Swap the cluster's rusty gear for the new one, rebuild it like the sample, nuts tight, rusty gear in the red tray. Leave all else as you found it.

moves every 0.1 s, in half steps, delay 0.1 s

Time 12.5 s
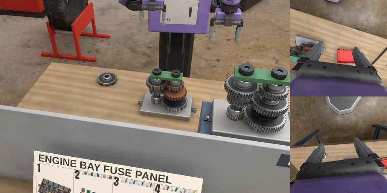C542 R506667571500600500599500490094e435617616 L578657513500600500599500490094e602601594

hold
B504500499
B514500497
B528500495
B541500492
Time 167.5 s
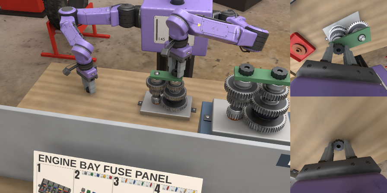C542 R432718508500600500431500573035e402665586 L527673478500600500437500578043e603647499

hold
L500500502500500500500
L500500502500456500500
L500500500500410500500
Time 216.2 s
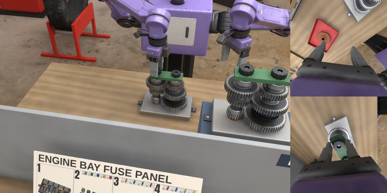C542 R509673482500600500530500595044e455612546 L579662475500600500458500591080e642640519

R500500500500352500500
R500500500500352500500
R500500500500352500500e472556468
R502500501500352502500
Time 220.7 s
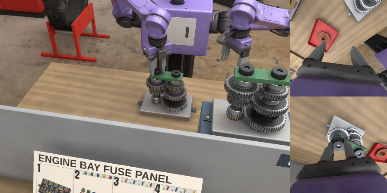C542 R509673482501600501595499532035e463606550 L579662475500600500458500591080e642640519

R495500497499648502500
R495500497499648502500
R495500497499640502510
R495498497499602502509
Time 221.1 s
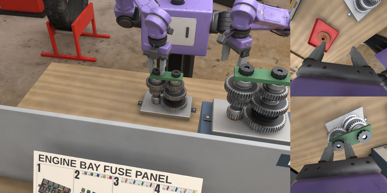C542 R509674482501600501588500452035e473602556 L579662475500600500458500591080e642640519

R495498497499558502500
hold
R500500500498500500500
R500500502500456500500
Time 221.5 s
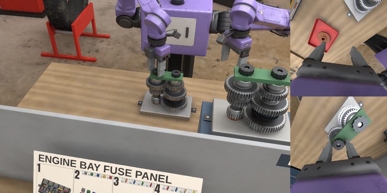C542 R508673481500600500566500425044e479601558 L579662475500600500458500591080e642640519

R500500502500410500500e452508481
R500502500502376501500
R500502500502360500500
R500500500502354500500
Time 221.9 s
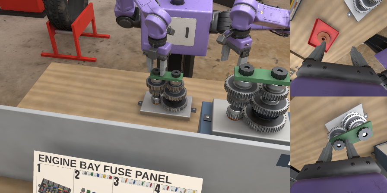C542 R509674481500600500593500464044e474602556 L579662475500600500458500591080e642640519

R500500500500354500500e432526467
R500500500500352500500
R500500500500352500500
R500500500500352502500
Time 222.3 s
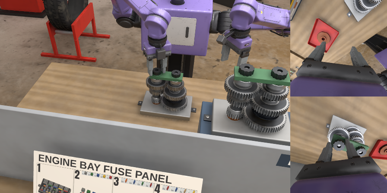C542 R509673481500600500590500543044e463606551 L579662475500600500458500591080e642640519

R500500500500352502500e448544465
R500500500500354502500
R500500500502354500500
R500500500502354500500e459550465
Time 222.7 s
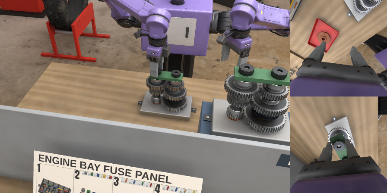C542 R509673482500600500530500595044e455612546 L579662475500600500458500591080e642640519

R500500500502352500500
R500500500500352500500
R500500500500352500500e472554468
R502500501500352500500
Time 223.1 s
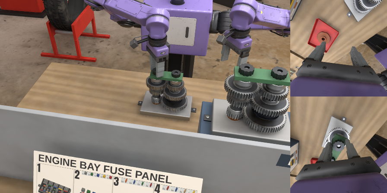C542 R508673481500600500451500587044e449620540 L579662475500600500458500591080e642640519

R500500500500352502500e480558468
R500500500500352502500
R500500500500354502500
R500500500502354500500e489560472
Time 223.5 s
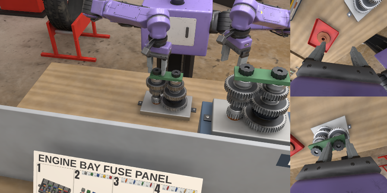C542 R509673481500600500401500513044e445631534 L579662475500600500458500591080e642640519

R500500500502354500500
R500500500502352500500
R500500500500352500500e500560473
R502500501500352500500
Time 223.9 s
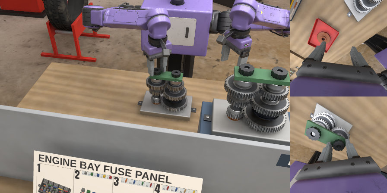C542 R508673481500600500417500445044e444638531 L579662475500600500458500591080e642641519

R502500501500360500500
R500500500500398500500
hold
hold
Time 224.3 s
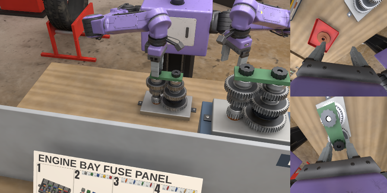C542 R508673481500600500472500404044e444646528 L579662475500600500458500591080e642640519

R500500500500492502460
R500500500500498502460
R500500500500500500461
hold
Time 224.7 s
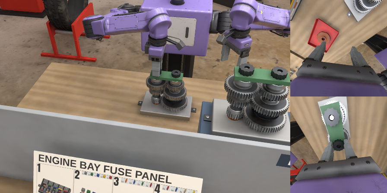C542 R508673481500600500478500403035e445647527 L579662475500600500458500591080e642640519

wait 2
R500500500500546500500e497488505
R500500500500590500500
R500502500500626500500
R500502500500640500500e497446521
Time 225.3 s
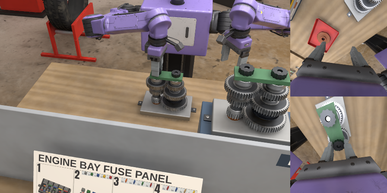C542 R508673481500600500452500412035e444643529 L579662475500600500458500591080e642640519

R500502500500646500500
R500502500500648500500e502446524
R500502500498648500500
R500502500498648500500
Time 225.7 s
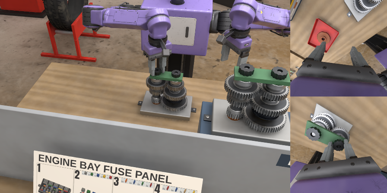C542 R508673481500600500407500464035e444636531 L579662475500600500458500591080e642640519

R500502500498648500500e511446528
R500502500498648500500
R500502500500648500500
R500502500500648500500e522448532
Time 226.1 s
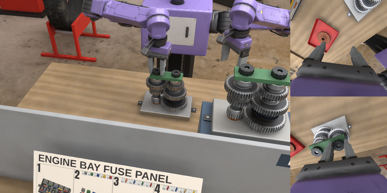C542 R508673481500600500415500553035e447625537 L579662475500600500458500591080e642640519

R500502500498648500500
R500502500498648500500
R500502500498648500500e532450531
R498502500498646500500
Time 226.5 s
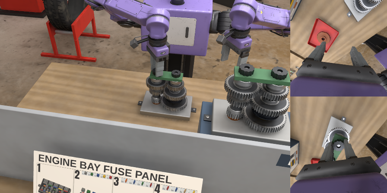C542 R509673482500600500471500596035e450619541 L579662475500600500458500591080e642640519

R498500499498646500500
R498500499498648500500e543456535
R498500499498648500500
R498500499498648500500
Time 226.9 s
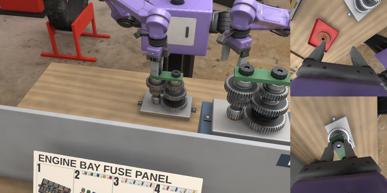C542 R509674482500600501549499587035e456611546 L579662475500600500458500591080e642640519

R498500499498648500500
R498500499498646500500e557468533
R497500497498634500500
R495500497498618500500
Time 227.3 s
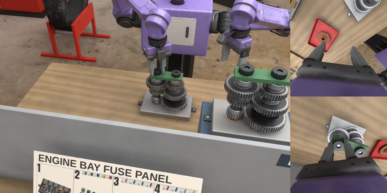C542 R509674482501600501599499514035e467604553 L579662475500600500458500591080e642640519

R495500497499604502500
R495500497499592502500
R495498497499582502500
R496498499499574502500
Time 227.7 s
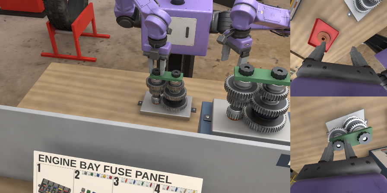C542 R509674482501600501593500463035e473602555 L579662475500600500458500591080e642640519

R496498501498564500500e526494512
R496498501498554500500
R498498500498538500500
hold
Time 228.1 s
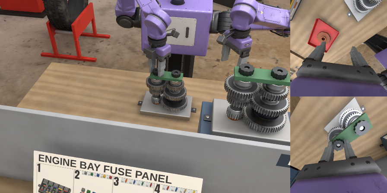C542 R509674481500600500573500432034e478601558 L579662475500600500458500591080e642640519

hold
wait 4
R499498502
hold
hold
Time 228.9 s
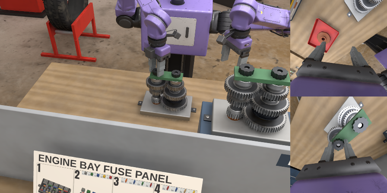C542 R509674481500600500568500426034e479601558 L579662475500600500458500591080e642640519

R499496502500504500522
hold
hold
hold
R500498500
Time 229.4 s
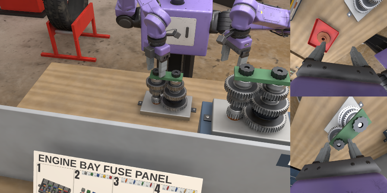C542 R508673482500600500567500425056e479601558 L579662475500600500458500591080e642640519

R498480500
R495460503
R478448510
R457450517
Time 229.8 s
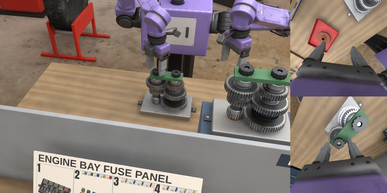C542 R508671482500600500566500425056e478600559 L579662475500600500458500591080e642640519

R427464528
R402476536502502500524
R385486544
R377490546e427488555
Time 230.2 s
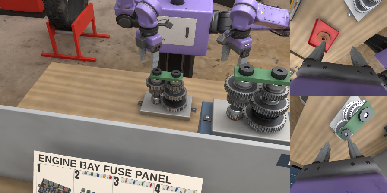C542 R499664485500600499566499425062e473598565 L579662475500600500458500591080e642640519

R375492547e412496554
R377494546e384510549
R381496545e366526543
R389496541e363540537
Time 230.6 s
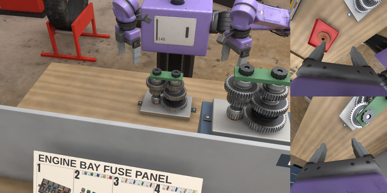C542 R479663492501600500566499425080e459597574 L579662475500600500458500591080e642640519

R408496535e386542530
R430496525e417538522
R459498516e451524512
R481498507
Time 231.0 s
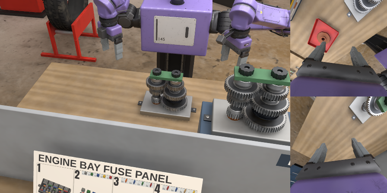C542 R463662498501600500566499425080e440603579 L578662475500600500458500591080e642640519

hold
hold
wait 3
R500502500
hold
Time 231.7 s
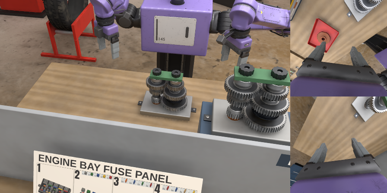C542 R461662499500600500566500425080e437604580 L579662475500600500458500591080e642640519

hold
R500500500
hold
hold
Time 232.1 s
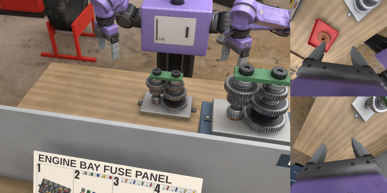C542 R461662499500600500566500425080e437604580 L579662475500600500458500591080e642640519

hold
hold
hold
hold
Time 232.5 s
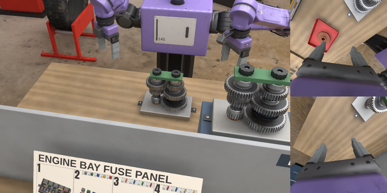C542 R461662499500600500566500425080e437604580 L579662475500600500458500591080e642640519

done
